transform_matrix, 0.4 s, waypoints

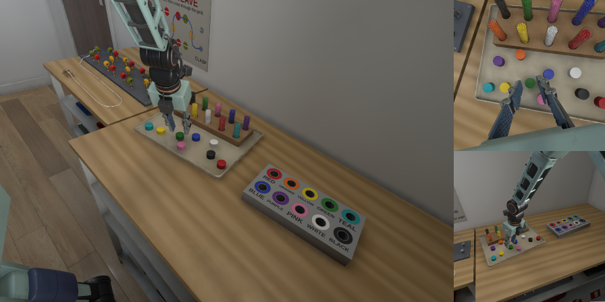R 485 368 53, 22 26 -94, 78 -62 1, 37. Base. Camera 287 -248 517, 41 64 -65, 89 -45 10
matrix: 0.582 0.782 0.222 0.485 0.736 -0.623 0.265 0.368 0.346 0.009 -0.938 0.053; gripper: 0.037
base: 0.000 0.000 0.000

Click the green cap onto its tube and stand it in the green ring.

matrix: 0.579 0.784 0.221 0.485 0.737 -0.620 0.268 0.369 0.347 0.008 -0.938 0.030
